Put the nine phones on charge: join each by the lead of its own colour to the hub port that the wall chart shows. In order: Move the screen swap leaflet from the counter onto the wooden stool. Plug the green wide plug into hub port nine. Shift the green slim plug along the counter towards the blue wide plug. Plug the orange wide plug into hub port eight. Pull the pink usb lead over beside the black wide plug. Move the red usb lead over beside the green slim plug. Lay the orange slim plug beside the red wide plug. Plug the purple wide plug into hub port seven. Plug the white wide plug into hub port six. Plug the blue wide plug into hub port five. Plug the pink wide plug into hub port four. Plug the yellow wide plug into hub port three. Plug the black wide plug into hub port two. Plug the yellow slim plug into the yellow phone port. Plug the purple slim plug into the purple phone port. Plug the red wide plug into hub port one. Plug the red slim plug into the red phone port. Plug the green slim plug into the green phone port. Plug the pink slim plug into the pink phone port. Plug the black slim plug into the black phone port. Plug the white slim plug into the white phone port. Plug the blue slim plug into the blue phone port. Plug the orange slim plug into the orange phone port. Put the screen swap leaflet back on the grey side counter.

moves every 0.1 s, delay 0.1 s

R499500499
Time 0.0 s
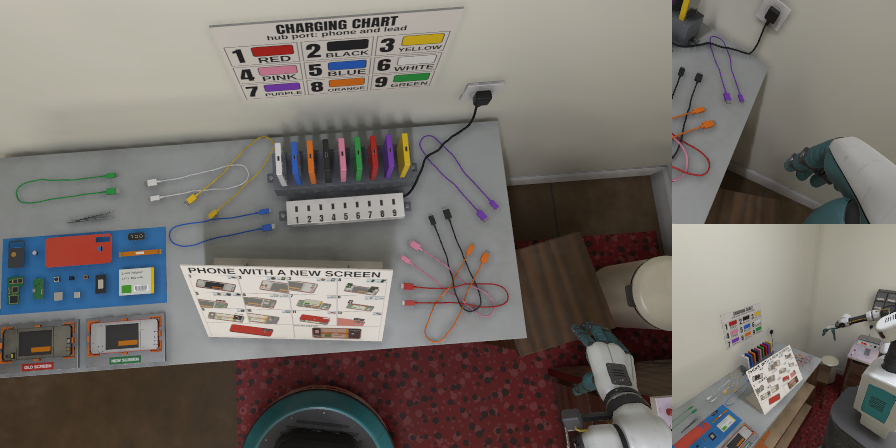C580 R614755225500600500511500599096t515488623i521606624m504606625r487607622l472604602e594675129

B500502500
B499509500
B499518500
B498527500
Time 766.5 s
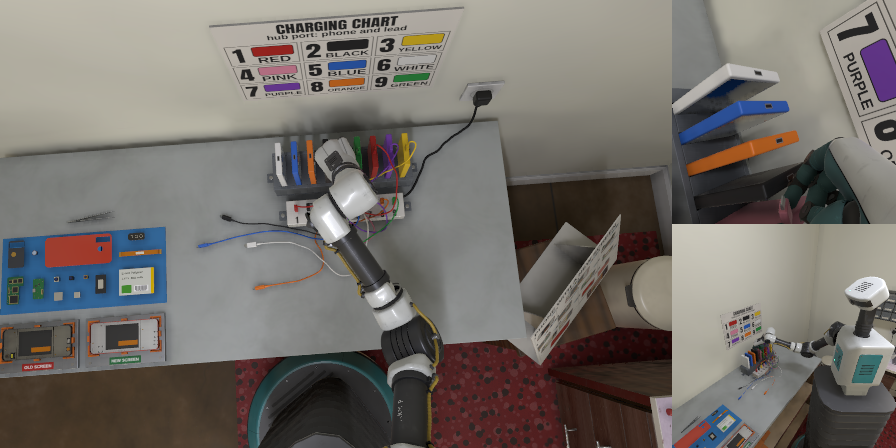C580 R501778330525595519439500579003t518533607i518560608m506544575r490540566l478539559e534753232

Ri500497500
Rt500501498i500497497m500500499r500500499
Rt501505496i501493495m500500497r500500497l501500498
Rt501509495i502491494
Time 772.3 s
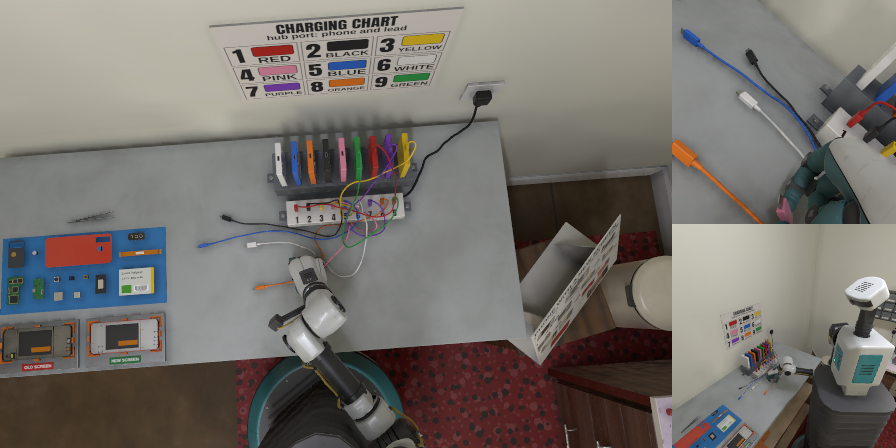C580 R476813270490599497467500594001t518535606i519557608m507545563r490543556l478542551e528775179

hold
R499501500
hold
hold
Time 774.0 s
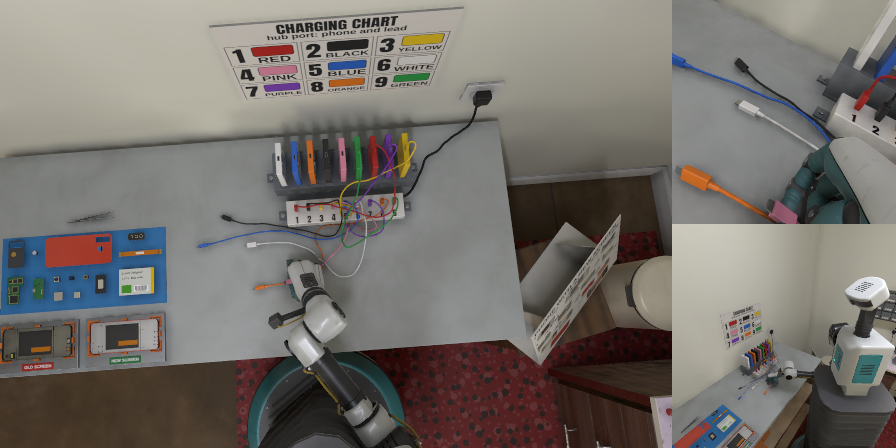C580 R470818268469595497482497598002t518533607i519556607m507545563r490543556l478542551e528775176

R495503499498500509500
R495503499499500508500t500504498
R495503498499500507500
R496502498498500507500
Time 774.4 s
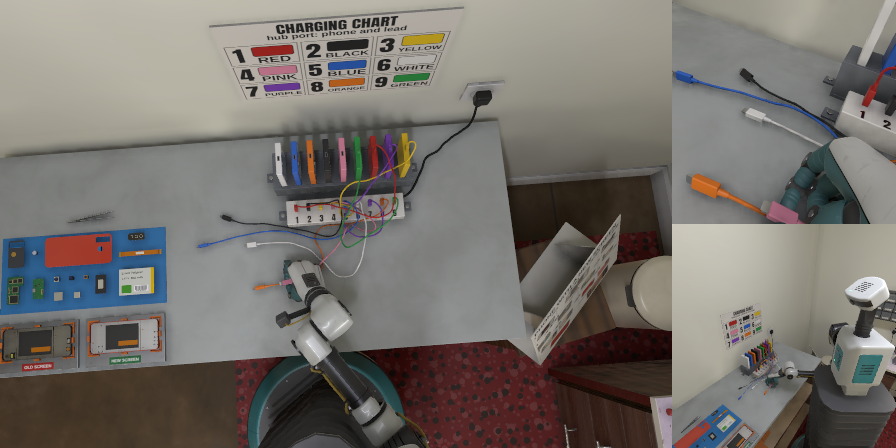C580 R467819268457590495481497598002t518533607i519556607m507545563r490543556l478542551e532774176

R497503499498500506500
R497503499499500505500
hold
hold
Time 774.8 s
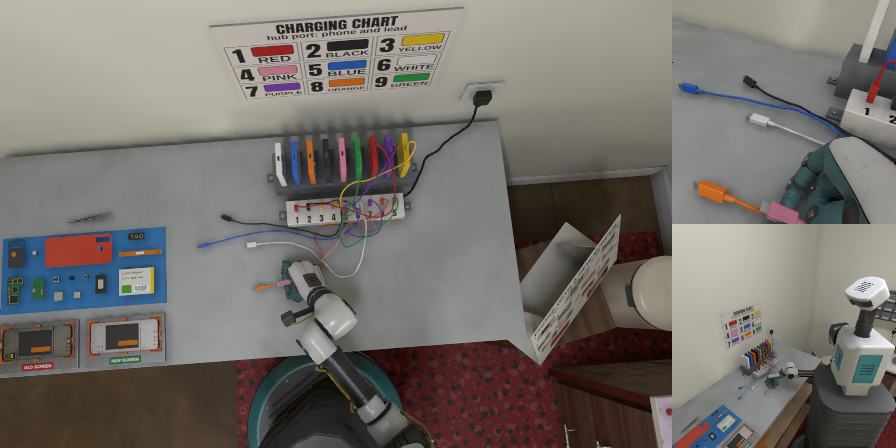C580 R466819267449586493481497598002t518534606i519557607m507545563r490543556l478542551e534774177

hold
hold
R499502500501500498500t500504498i500495498
R499502500501500496500t500503499i500497499m500500502r500500502l501499501
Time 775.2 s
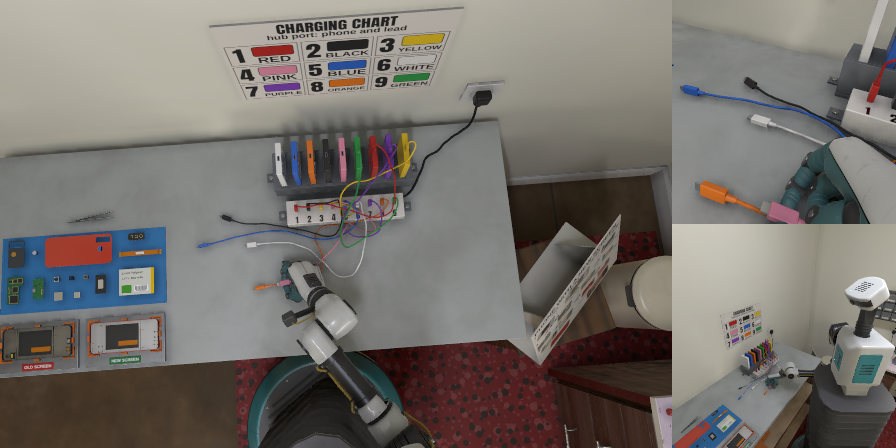C580 R466819267449586493481497598002t518534606i519557607m507545563r490543556l478542551e534774177

Rt500501499i500501500m500499507r500498506l501498505
Rt499499500i499505500m500500508
Rt499498500m500499509r500498507l500499507
Ri500503500
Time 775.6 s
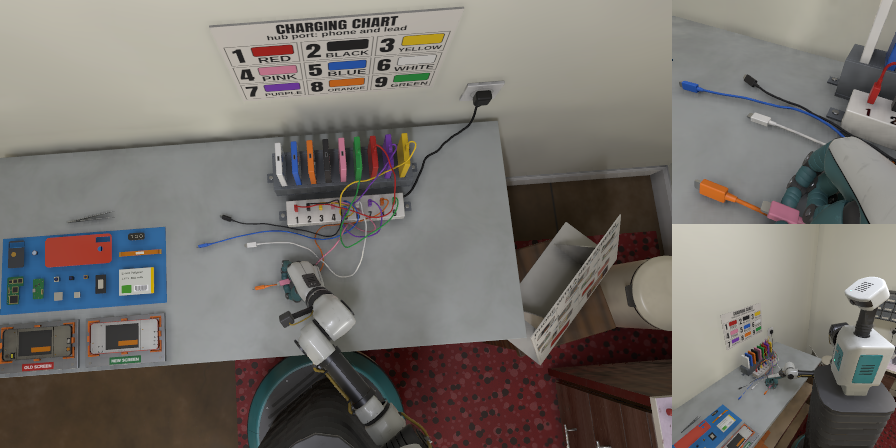C580 R466819267452587494481497598003t518534606i518559608m507544569r490541561l479540555e533774177

R499501499t499498501i500501500l500500504
Rr500500503l501500502
Rl501500502
Rt499498501
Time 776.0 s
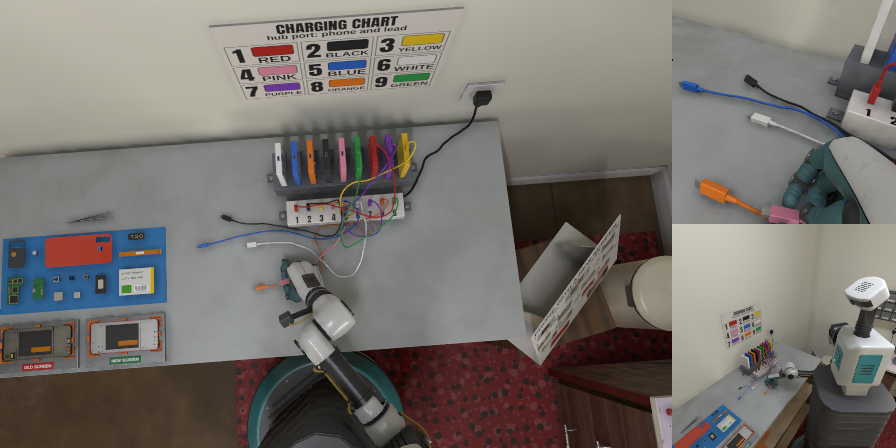C580 R466819267452587494481497598005t518533606i518562608m507543574r490540566l479539560e533774176

R499502500500498500500
R500503500500491500500t499498502
R501504501500488500500
R501504501500491500500l500500499
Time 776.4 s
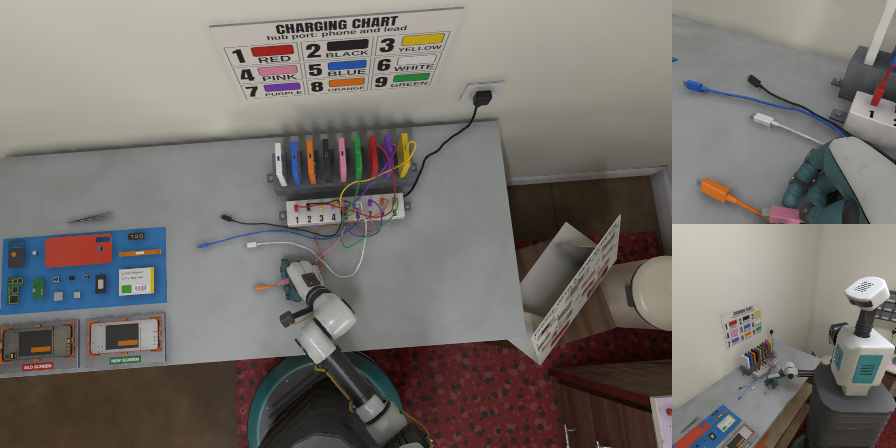C580 R465819267452587491476497597006t518532606i518562608m507543574r490540567l479539561e534774178

R501504500r500501499
Rt497499501
Rt498504500i501495500r500500499
Rt498505500i500495500
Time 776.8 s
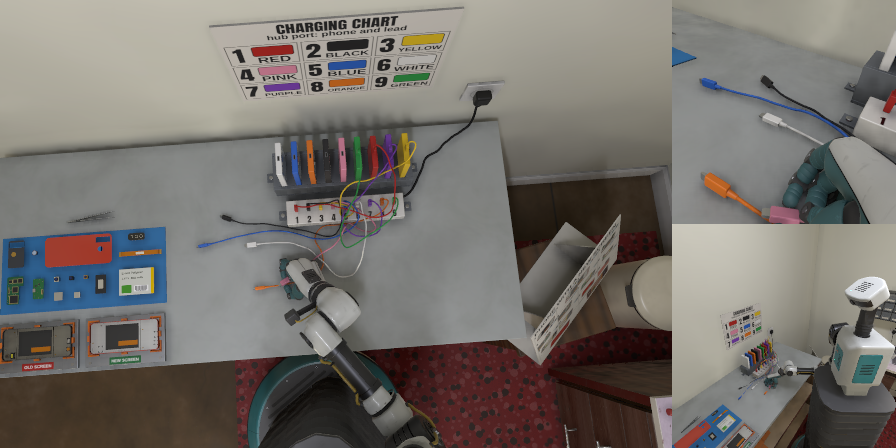C580 R466819268453587488469497595006t519532607i518562608m507543574r490541566l479539560e537773181

Ri500495500
Rt498503498i500497498
Rt499508495i502492495m500500497r500500497l500500498
Rt499513493i502488493
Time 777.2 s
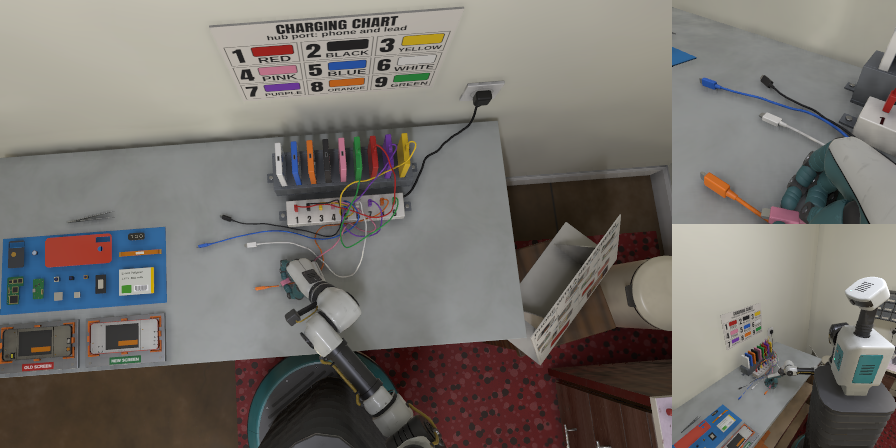C580 R466819267453587488469497595003t519533607i518559608m507543574r490540566l479539560e537773181

Ri502489494m500500497r500500497l501500497
Rm500500497r500500497
Rt500512494m500500497l501501497
Ri502489495m500500497r500500497
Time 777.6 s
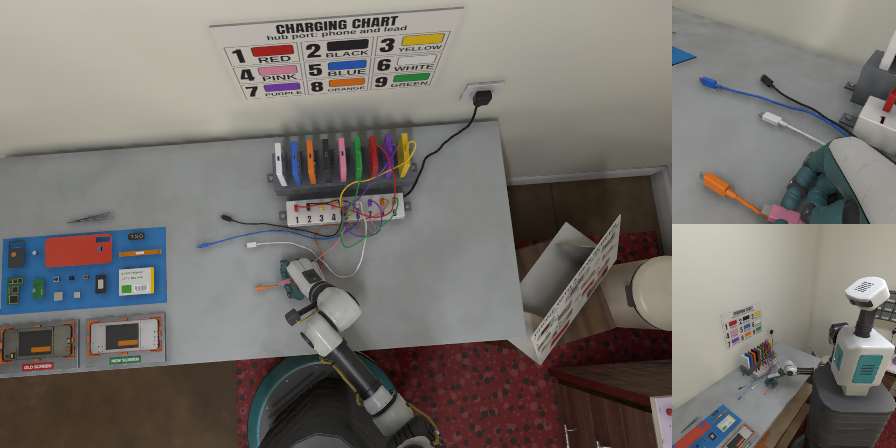C580 R466819267453587488469497595001t519535606i518558607m507543570r490540562l479539557e537773181

Rm500500497r500500497l500500498
Rm500500497l500500498
Rt499513493i502489494m500500497r500501497l500500498
R499502499
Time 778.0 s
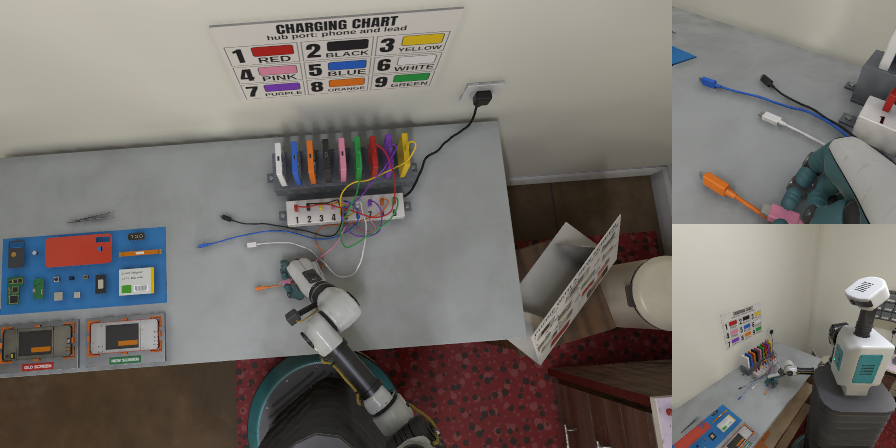C580 R466819268453587488469497595001t520535606i518557607m507544566r490540559l479540554e537773181

R499499499m500501498l500501498
R499496499
R499491500t500510494i502491495m500501498r499501499
R499488500t499506497i501494498l500501499
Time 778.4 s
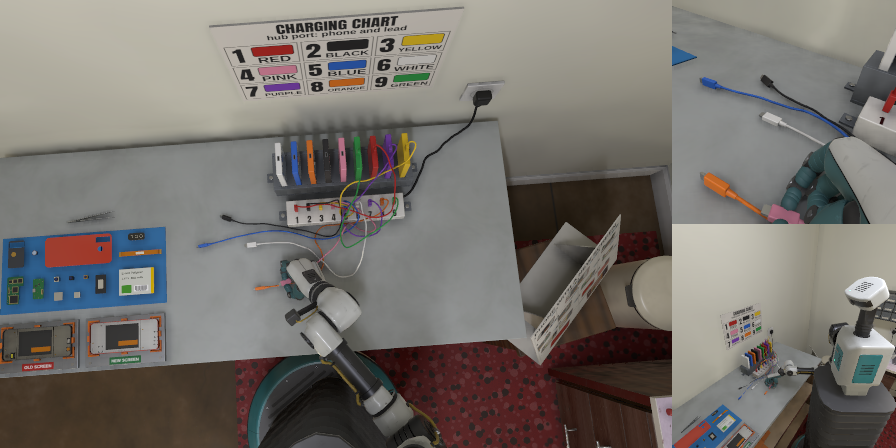C580 R466818267453587487469497595001t519535607i518558607m507544564r490541557l479541552e537773181

R499487500i501495498r500502499
R499488500
R499493500
hold
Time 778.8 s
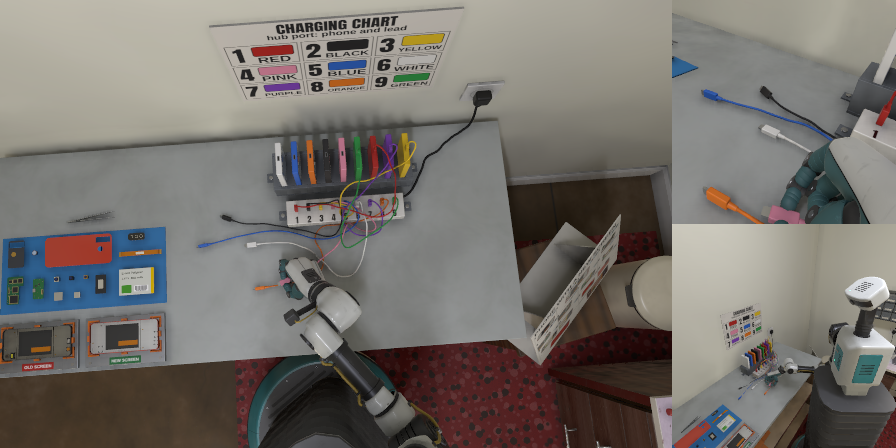C580 R466813267453587487469497595002t518535607i518558608m507545562r490543556l478542551e538773182

hold
hold
R500505498500506500500
R501508497500512500500t500505497
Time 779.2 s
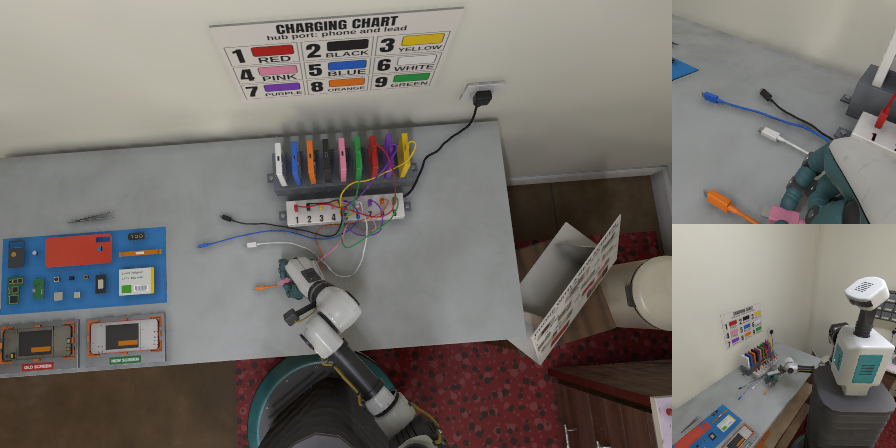C580 R466812267453587487469497595002t518535607i518558608m507545562r490543556l478542551e538773182

R501510496500514500500
R500510497500514499500t500504498i501496498m500500501
R500510498500510499500r499500501l500500501
R499509499500505500500
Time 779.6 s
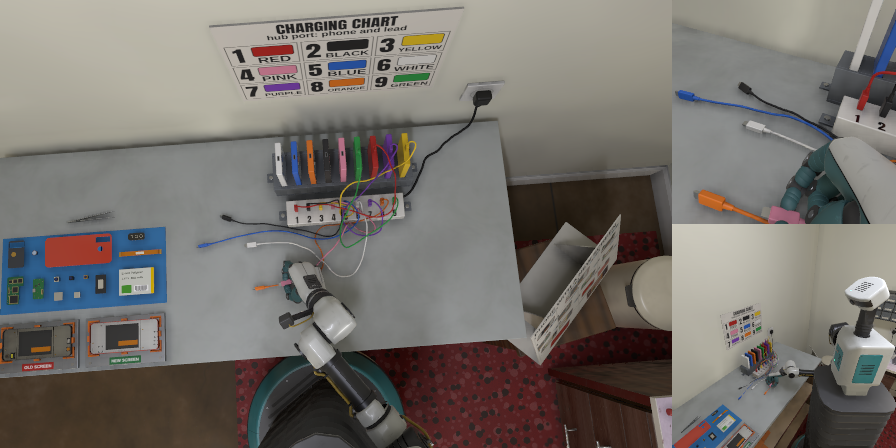C580 R467815267452587496487497599002t518534607i519558608m507545563r490543556l478542551e533774174

Rm500500501
Ri500497499m500500502r500500501l501499501
Rt500504498
Rr500499501
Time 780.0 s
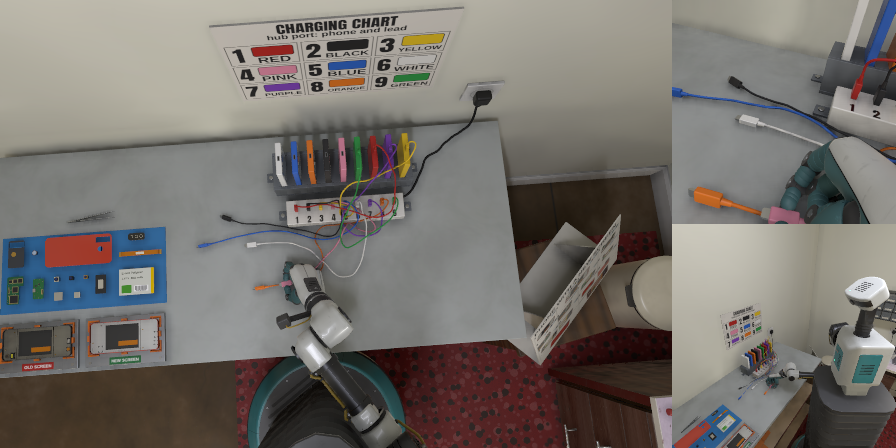C580 R467818267451587498491497600002t518534607i519558608m507545564r490543557l478541552e531774173

Rl500500501
R499502500501500498500t500503499m500499501r500499501
R499503501501500496500m500499502r500500502l500500502
R499503501500500496500i500498499
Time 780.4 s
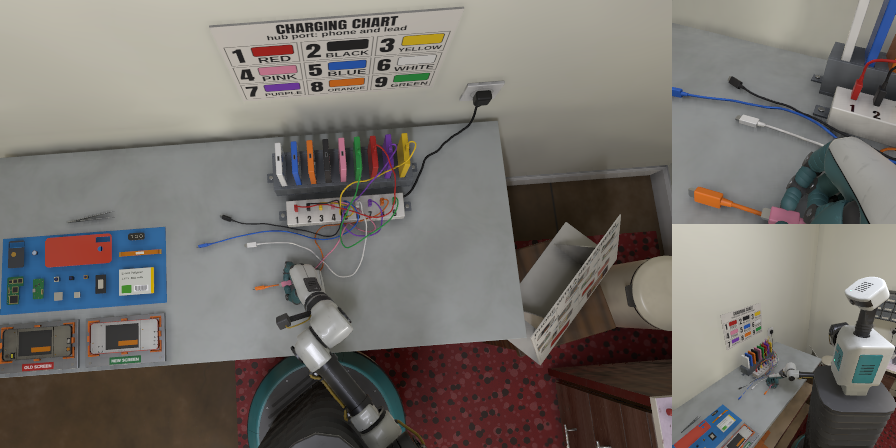C580 R466818267452588499491497600002t518534607i518558608m507544565r490542558l478541553e530774173

R499503500500500497500t500503498m500500502
R500503500500500500500
R500503500500500503500
R500503500500500504500
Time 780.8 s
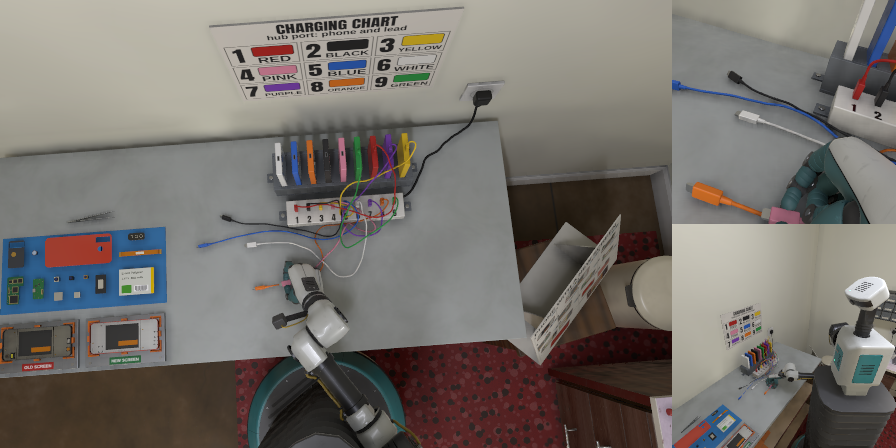C580 R466819267455589499491497600002t517534607i518558608m507544568r490542560l478541554e529774173

R499503499499500505500
R499503499499500504500
R500504499500500503500
hold
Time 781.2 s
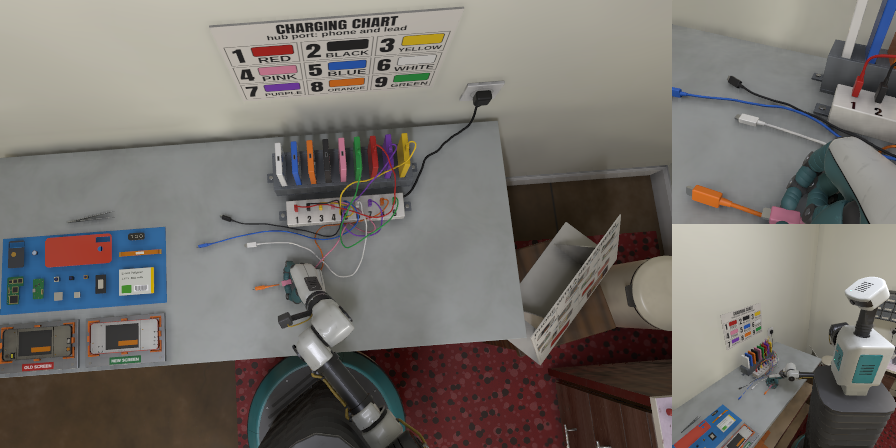C580 R466819267449586498491497600002t518534606i518558608m507544568r490542560l478541554e532774173

hold
hold
R499504499499500497500r500499501l501499501
R499504499499500494500
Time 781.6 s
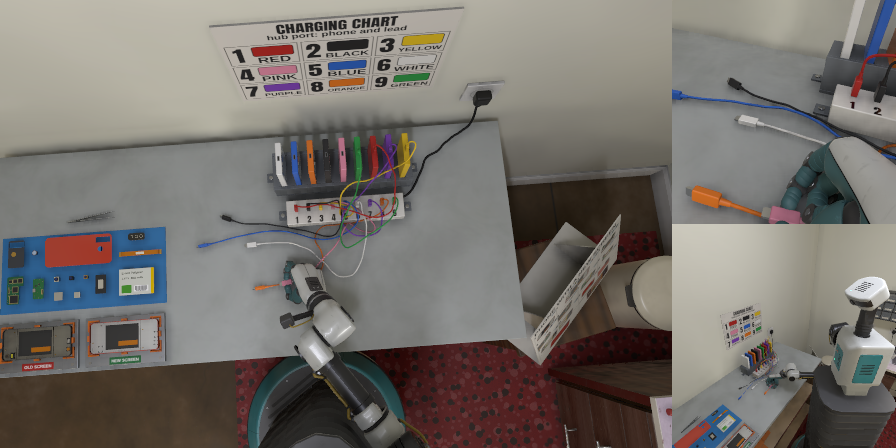C580 R466819267448586499491496600002t518534606i518558608m507544568r490542560l478541554e532774173

R499504499500500493500m500500501
R499505499500500495500r500500501
R499505499500500500500
R500505499499500504500
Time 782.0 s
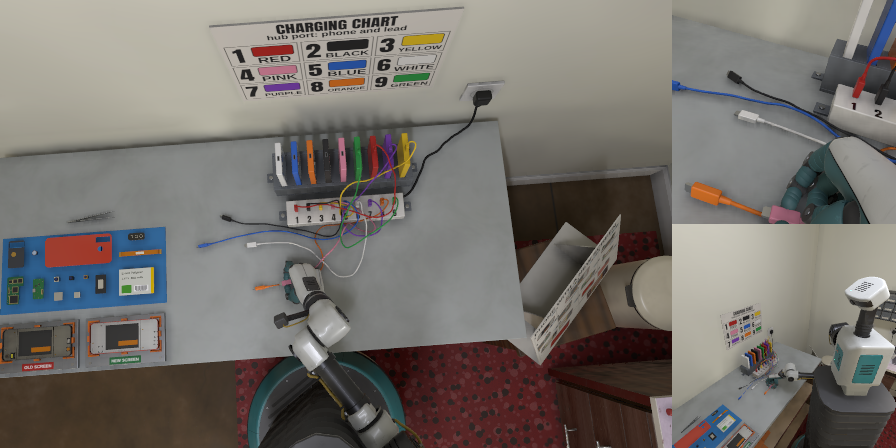C580 R467819267455589498491497600002t518534606i518558608m507544568r490541561l479540555e529774173

R500506499499500505500m500500501l500500501
R499506500499500504500
hold
R499505499500500501500
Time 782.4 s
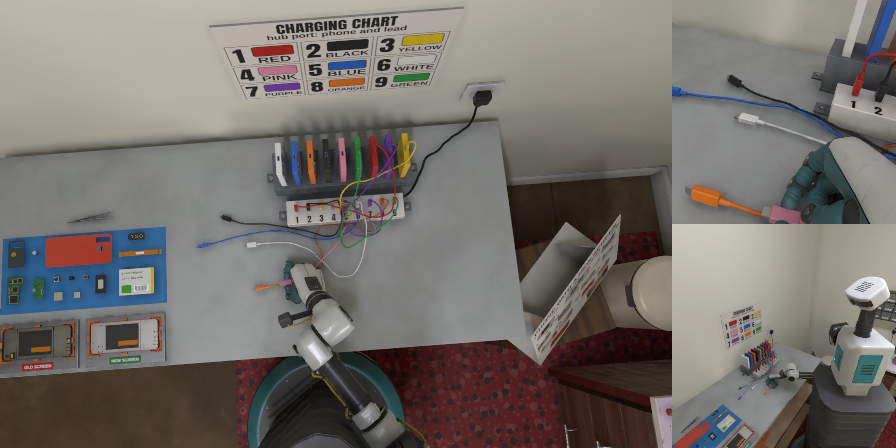C580 R466819267450586498491498600002t518534606i518558607m507544569r490541561l478540556e532774174

hold
hold
R499505499499500500500m499500501r500500501
Rt500507498i501493497m499500500
Rt501511495i502489495m500500498r500500498l501501498
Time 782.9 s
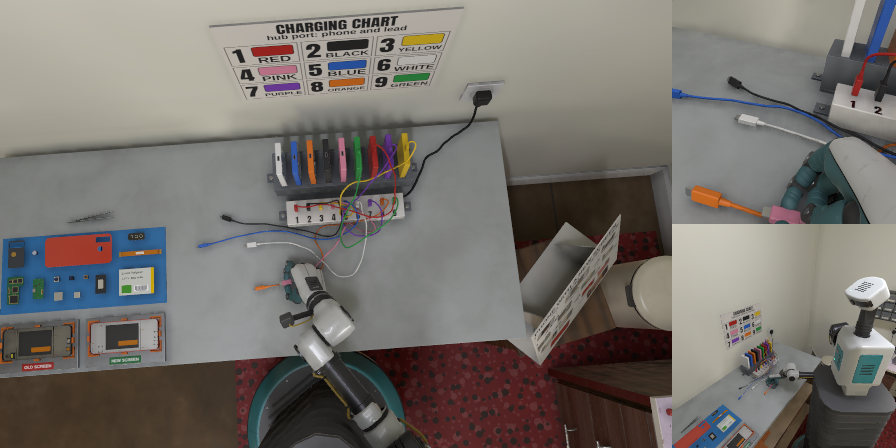C580 R466819267449586498491497600002t518534606i518558608m507544570r490541562l478540556e532774174

Rt501513494i503488494m500500497
Ri502489494m500500497r500500497l501501498
Rm500500497r500501497l500500498
Rm500500497l500500498
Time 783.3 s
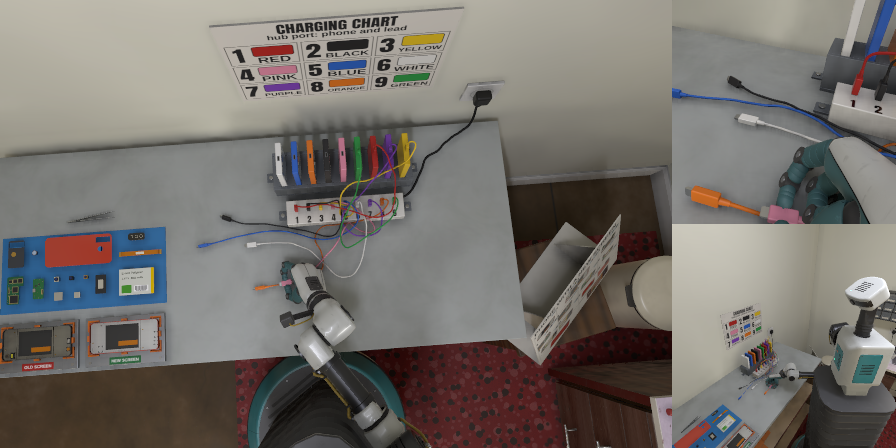C580 R467819267449586497491498600001t518534606i522557607m506544567r490541560l479541554e532774174

Rr500501498l500500498
R499504499m500501498r500501498l500501498
R499501499
R499497499
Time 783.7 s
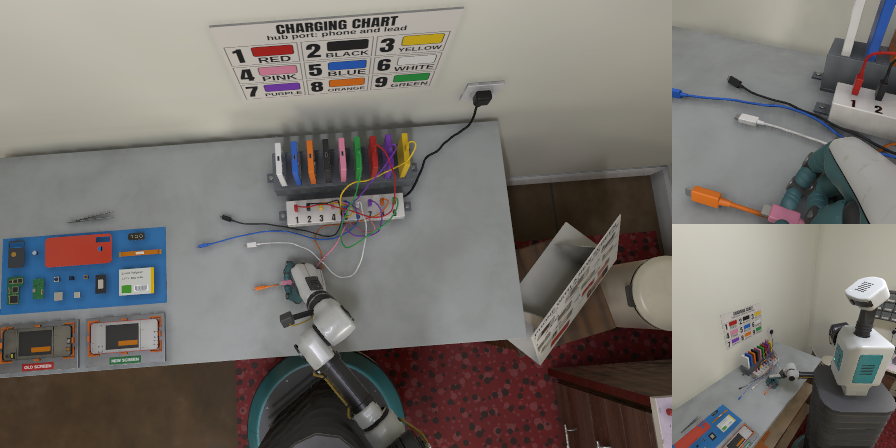C580 R466819267449586497491498600001t518535606i518557607m506544564r490542557l478541551e532774174

R499493500t500512495i502490495
R499490500t500508497i501493497m500501499
R499488500t500506498i501495498
R499487499
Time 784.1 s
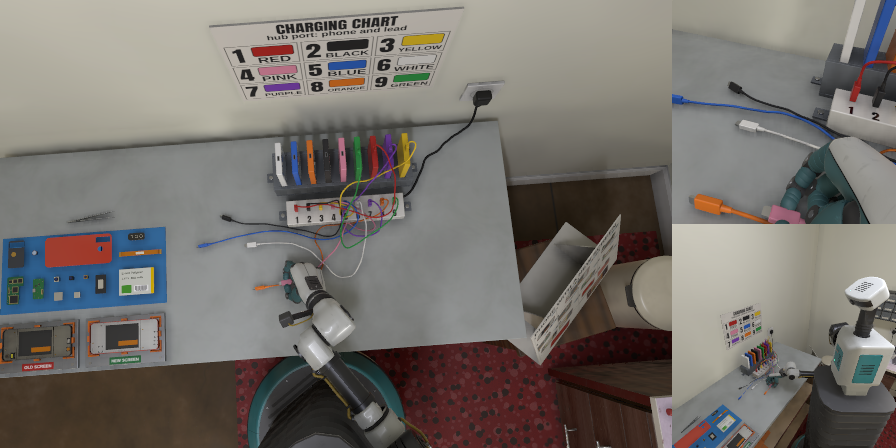C580 R466815267449586497491498600002t517535607i518557608m506545562r490543556l478542551e533774174

R499491499i501494497
hold
hold
hold
